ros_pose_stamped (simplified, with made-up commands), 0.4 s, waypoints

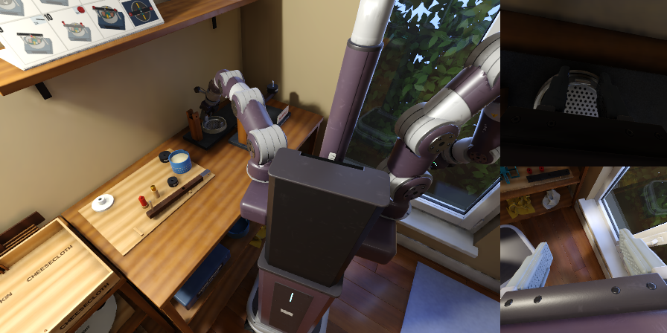R 299 -278 251, 56 38 -73, 80 -46 38, 94. L 482 679 78, 12 46 -88, 97 -25 0, 40. Base. Camera -496 14 848, 65 27 -71, 37 -93 -2
right_pose: {position: {x: 0.2988, y: -0.2785, z: 0.2514}, orientation: {x: -0.771, y: -0.522, z: -0.365, w: 0.000}}
right_gripper: {position: 0.0940}
left_pose: {position: {x: 0.4821, y: 0.6789, z: 0.0782}, orientation: {x: -0.767, y: -0.594, z: -0.193, w: 0.147}}
left_gripper: {position: 0.0396}
base: {forward: 0.0000, left: 0.0000, turn_left: 0.000}

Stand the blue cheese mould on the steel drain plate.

right_pose: {position: {x: 0.2984, y: -0.2790, z: 0.2515}, orientation: {x: -0.771, y: -0.521, z: -0.366, w: 0.000}}
left_pose: {position: {x: 0.4633, y: 0.6348, z: 0.1229}, orientation: {x: -0.763, y: -0.600, z: -0.190, w: 0.147}}
base: {forward: 0.0001, left: 0.0002, turn_left: 0.000}
